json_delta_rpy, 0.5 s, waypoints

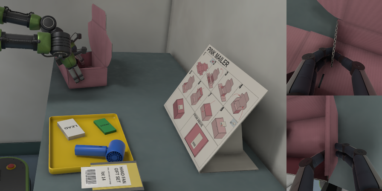R 473 -99 53, 42 23 -88, 16 -97 -18, 4, tips 0 -13 143, 12 8 144, -12 8 145. L 525 143 32, 57 19 -80, 32 -95 1, 0, tips 0 4 143, 12 -9 145, -12 -10 148. Base. Camera 294 -1364 584, 32 85 -43, 94 -32 9

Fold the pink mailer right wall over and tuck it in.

{"right": {"position": {"x": 1.8, "y": 2.4, "z": -9.9}, "rotation": {"roll": -4.1, "pitch": -0.4, "yaw": -2.0}, "grip": 0.00, "thumb": {"thumb_x": 0.0, "thumb_y": 17.9, "thumb_z": -9.0}, "index": {"index_x": 0.0, "index_y": -15.9, "index_z": -7.0}, "middle": {"middle_x": 0.0, "middle_y": -18.0, "middle_z": -9.0}}, "left": {"position": {"x": -2.0, "y": -0.7, "z": -4.3}, "rotation": {"roll": -0.4, "pitch": 1.6, "yaw": -0.1}, "grip": 0.04, "thumb": {"thumb_x": 0.0, "thumb_y": 5.1, "thumb_z": 0.6}, "index": {"index_x": 0.0, "index_y": -5.0, "index_z": 0.7}, "middle": {"middle_x": 0.0, "middle_y": -4.8, "middle_z": 0.4}}, "base": {"forward": -0.1, "left": -0.1, "turn_left": 0.0}}
